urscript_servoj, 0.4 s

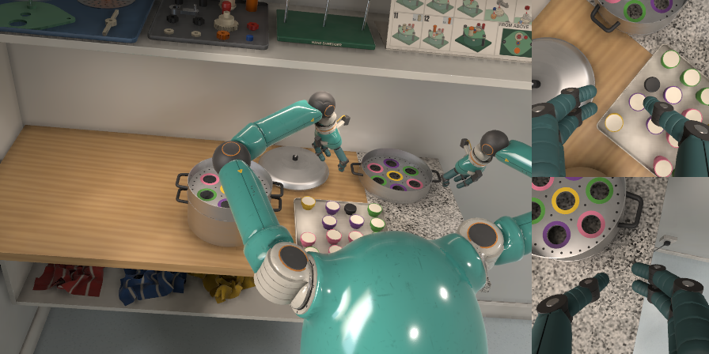R joints 129 120 -98 121 -89 68 -60, 462 -441 111, 42 -2 -91, 0 -100 2, 26, tips 0 -22 146, 12 21 147, -12 21 147. L joints 122 41 -67 83 -81 80 -87, 551 -68 163, 14 -36 -92, -93 -37 1, 54, tips 0 36 146, 12 -35 146, -12 -35 147. Torso joints 388. Base. Camera -638 556 1097, 75 -26 -61, -26 -96 10
servoj([2.2587, 2.0893, -1.7173, 2.1196, -1.5446, 1.1930, -1.0487]) # right
rq_move(203) # right
set_thumb([0.000, -0.022, 0.146]) # right
set_index([0.012, 0.021, 0.147]) # right
set_middle([-0.012, 0.021, 0.147]) # right
servoj([2.1358, 0.7088, -1.1616, 1.4471, -1.4146, 1.3922, -1.5226]) # left
rq_move(147) # left
set_thumb([0.000, 0.036, 0.146]) # left
set_index([0.012, -0.035, 0.146]) # left
set_middle([-0.012, -0.035, 0.147]) # left
set_torso([0.388])
set_base([0.000, 0.000, 0.0000])

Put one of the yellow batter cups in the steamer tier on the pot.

servoj([2.1055, 0.6583, -1.2911, 1.4180, -1.4296, 1.5326, -1.4308]) # left
set_thumb([0.000, 0.037, 0.146]) # left
set_index([0.012, -0.034, 0.147]) # left
set_middle([-0.012, -0.034, 0.147]) # left
